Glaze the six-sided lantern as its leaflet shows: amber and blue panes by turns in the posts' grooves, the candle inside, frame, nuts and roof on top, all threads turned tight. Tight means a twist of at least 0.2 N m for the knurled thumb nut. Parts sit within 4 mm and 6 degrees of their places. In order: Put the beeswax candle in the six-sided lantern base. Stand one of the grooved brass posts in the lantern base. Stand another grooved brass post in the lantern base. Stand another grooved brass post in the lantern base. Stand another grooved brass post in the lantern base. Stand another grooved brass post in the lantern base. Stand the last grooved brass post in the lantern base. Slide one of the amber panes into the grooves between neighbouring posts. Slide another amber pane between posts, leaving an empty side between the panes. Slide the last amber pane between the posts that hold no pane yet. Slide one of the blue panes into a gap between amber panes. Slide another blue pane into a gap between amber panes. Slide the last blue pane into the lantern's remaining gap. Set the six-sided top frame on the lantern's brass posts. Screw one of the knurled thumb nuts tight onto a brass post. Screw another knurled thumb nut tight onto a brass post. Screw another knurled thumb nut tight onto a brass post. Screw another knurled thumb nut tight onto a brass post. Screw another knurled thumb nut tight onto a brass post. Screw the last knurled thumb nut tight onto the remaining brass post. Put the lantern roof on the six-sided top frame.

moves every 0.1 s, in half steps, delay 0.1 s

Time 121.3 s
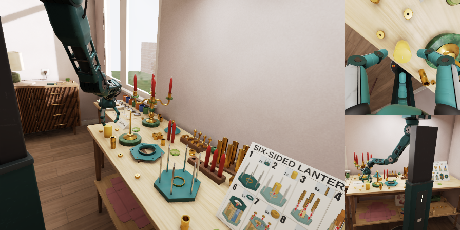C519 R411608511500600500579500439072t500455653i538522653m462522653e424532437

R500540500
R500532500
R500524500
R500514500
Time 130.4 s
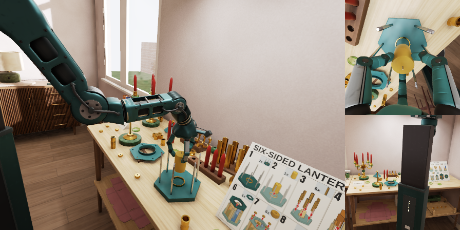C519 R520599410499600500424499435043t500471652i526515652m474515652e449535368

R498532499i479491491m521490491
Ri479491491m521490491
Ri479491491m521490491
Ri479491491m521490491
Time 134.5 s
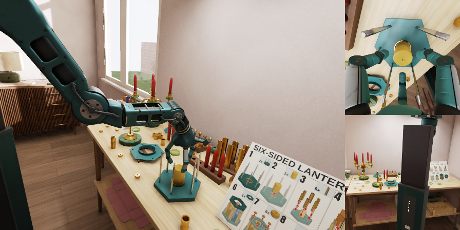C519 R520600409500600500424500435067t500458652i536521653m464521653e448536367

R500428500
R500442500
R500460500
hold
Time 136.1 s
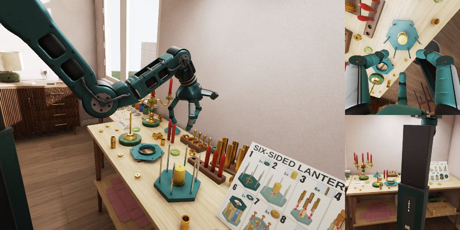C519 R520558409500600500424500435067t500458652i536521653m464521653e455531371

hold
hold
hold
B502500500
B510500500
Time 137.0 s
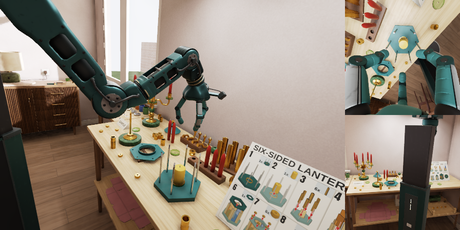C519 R531558408500600500424500435067t500458652i536521653m464521653e467531369

B557500501
B563500501
B566500501
B568500501
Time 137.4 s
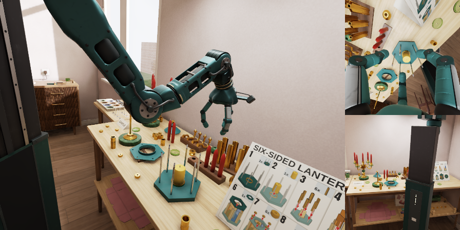C519 R557558404500600500424500435067t500458652i536521653m464521653e492531366

B569500501
B567500501
B564500501
B560500501
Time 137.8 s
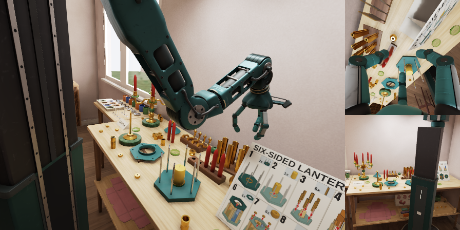C519 R586558401500600500424500435067t500458652i536521653m464521653e521531362

B554500501
B546500500
B537500500
B528500500
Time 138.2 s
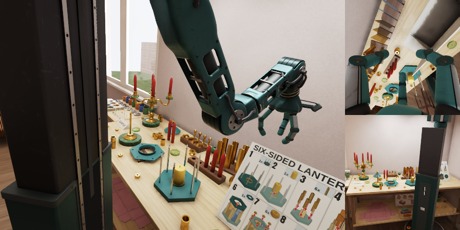C519 R607558398499600500424500435067t500458652i536521653m464521653e541531359

B517500500
B507500501
B501500507
B499500517
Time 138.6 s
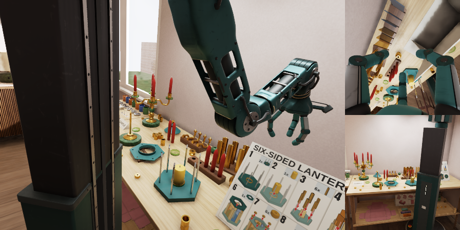C519 R610558398500600500425500434067t500458652i536521653m464521653e545531359

B499500529
B500500540
R503502503 B500500551
B500500559
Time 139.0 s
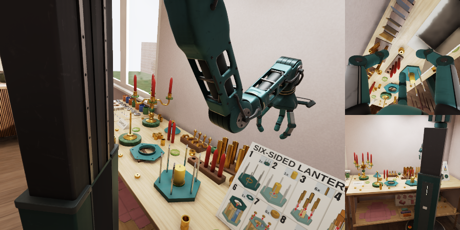C519 R602558412500600500432500426067t500458652i536521653m464521653e543531366

B500500567
R496498500 B500500572
B500500577
R498500500 B500500579
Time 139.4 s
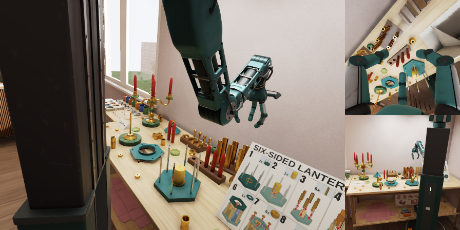C519 R584558436500600500449500414067t500458652i536521653m464521653e535531378

B500500580
B500500579
B500500576
B500500571
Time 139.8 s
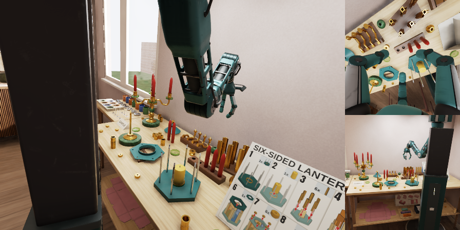C519 R558558457500600500471500404067t500458652i536521653m464521653e525531389

B500500565
B500500558
R503500499 B500500549
B500500539
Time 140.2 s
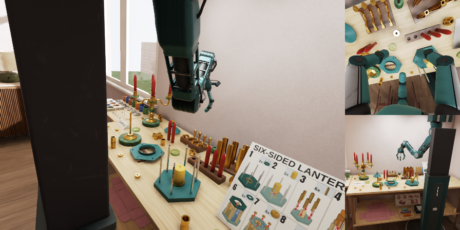C519 R536558468500600500488500401067t500458652i536521653m464521653e515531396

B500500528
R503498499 B500500516
R504498498
hold
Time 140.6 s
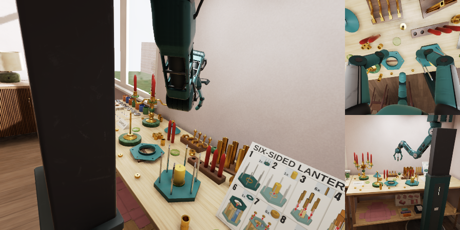C519 R529558471500600500494500400067t500458652i536521653m464521653e512531397

hold
hold
hold
hold
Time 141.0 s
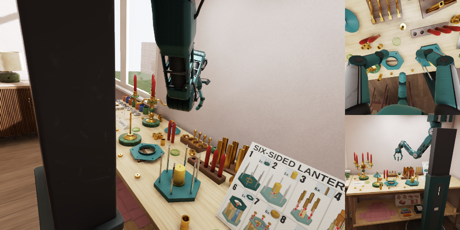C519 R530558471500600500493500400067t500458652i536521653m464521653e512531397

R529512487500494500500t500504500i496498500m504498500
R560524473500488500500t500510500i491495500m509495500
R589536459500484500500t500512500i490494500m510494500
R604542452500480500500t500503499i496498499m504498499
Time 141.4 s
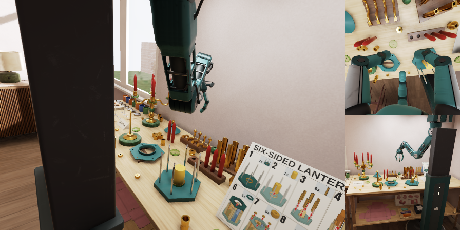C519 R541562466500600500501500400051t500467652i529517653m471517653e517532393

R611548449500478500500t500508498i489494497m511494497
R610548451500478500500t500501500i499500500m501500500
R610548451500480500500t500506499i493496498m507496498
R610550451500480500500t500499501i502501501m498501501
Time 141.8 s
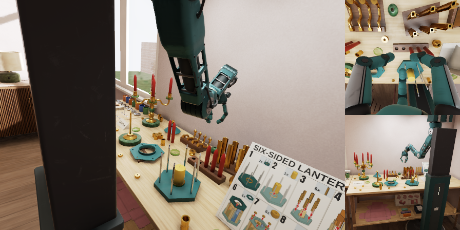C519 R564573455500600500517500401039t500471652i524514651m476514651e528532388

R604556452500478500500t500502499i496498499m504498499
R594560458501480498500t500499501i503502502m497502502
R564560470501486498500t500499501
R531554486501490498500
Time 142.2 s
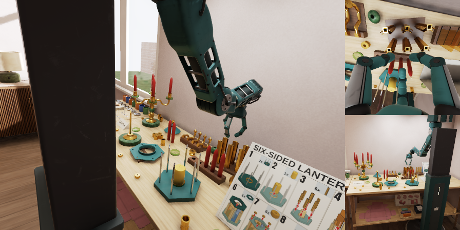C519 R584585446499600500530500405040t500471652i524514652m476514652e539527386

R509532496
hold
hold
hold
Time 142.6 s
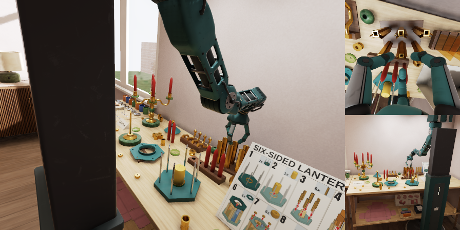C519 R585589446500600500532500405042t500471653i525515653m475515653e540526386

R497518501500496500500
R496534500500494500500
R496540500500496500500
R497536501
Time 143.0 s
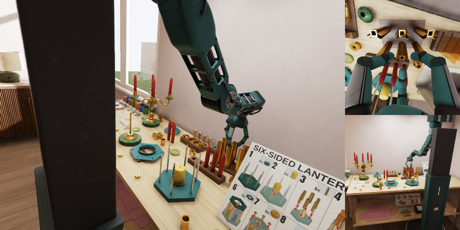C519 R584595446500600500535500406042t500471653i525515653m475515653e541526387

R499522502
hold
hold
hold
Rt500503500i497498500m503498500
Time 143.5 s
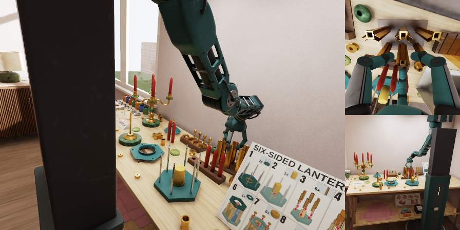C519 R584598446500600500535500406042t500471653i525515653m475515653e541525388

Rt500505500i495497500m505497500
Rt500505500
Rt500505500i495497500m505497500
Rt500505500i495497500m505497500
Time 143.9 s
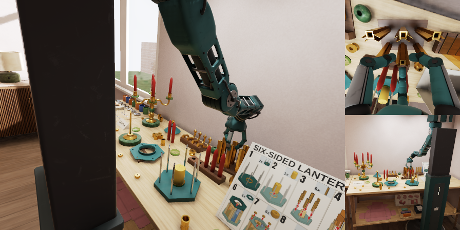C519 R584598446500600500535500406030t500476653i520512653m480512653e541525387

Rt500505500i495497500m505497500
Rt500505500i495497500m505497500
Rt500505500i495497500m505497500
Rt500505500i495497500m505497500
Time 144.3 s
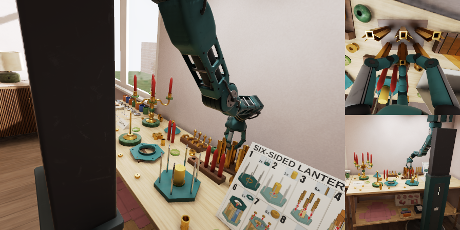C519 R584598446500600500535500406017t500483653i515509653m486508653e541525387

Rt500505500i494497499m505497499
Rt500500499i499499499m505497499
Rm505497500
Rt500505498i493496497m504498498
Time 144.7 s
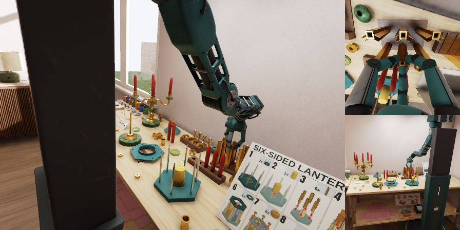C519 R584598446500600500535500406012t500484652i514508653m490506653e541525387

Rt500514494i483490490m513493491
Rt500521490i475485483m521488484
Rm521488484
R500498500i476486484
R500488500t500515492i480488487m517490488
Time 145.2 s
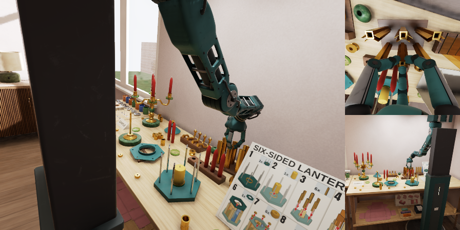C519 R584598446500600500535500406008t500486652i512507652m492505652e541525387

R500476500
R501468498i480488487
R501466498i480488487
R498466499t500517491i478486485m519489486
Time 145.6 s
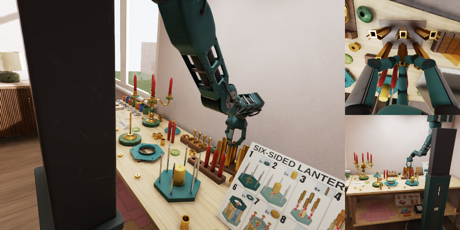C519 R584593446500600500535500406008t500486652i512507653m492505652e540526387

R498464499t500519490i475485483m521488484
R500460500t500521488i473484480m524486482
R500460500i473484480
R500474500i473484480
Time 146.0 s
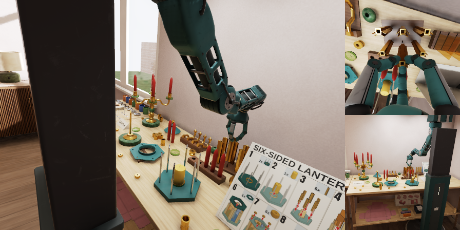C519 R584585446500600500535500406007t500486652i512507652m492505651e540527386

R500490500i473483480
Ri473483480m523487482
Ri474483480
Ri474483480 B499500500
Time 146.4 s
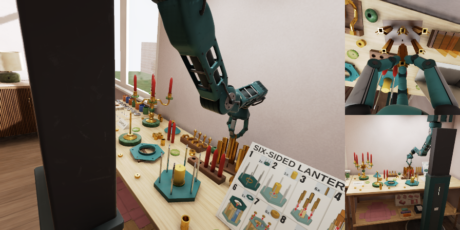C519 R584583446500600500535500406007t500486652i512507652m492505651e540527386

Ri474483480 B493500500
Ri474483480 B485500500
Ri474483480 B481500500
Ri474483480 B488500500
